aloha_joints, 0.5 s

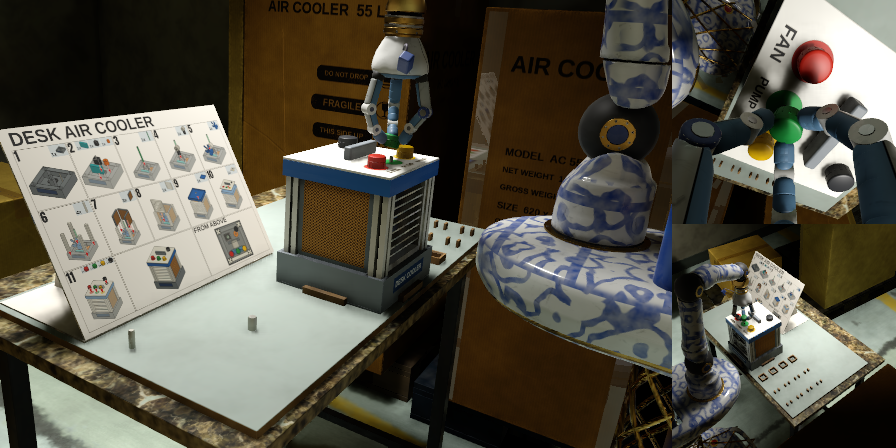R joints -6 0 18 118 1 62 24, 367 139 276, 0 1 -100, 100 0 0, 22, tips 0 -17 146, 18 11 146, -16 10 146. Torso joints 540. Base. Camera -36 998 437, 48 -82 -32, -85 -52 6
[-0.111, -0.002, 0.307, 2.063, 0.011, 1.083, 0.413, 0.15, 0.000, -0.017, 0.146, 0.018, 0.011, 0.146, -0.016, 0.010, 0.146, 0.540, 0.000, 0.000, 0.000]

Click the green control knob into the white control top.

[-0.111, 0.008, 0.307, 2.077, 0.006, 1.065, 0.413, 0.05, 0.000, -0.010, 0.143, 0.008, 0.004, 0.141, -0.008, 0.006, 0.143, 0.540, 0.000, 0.000, 0.000]
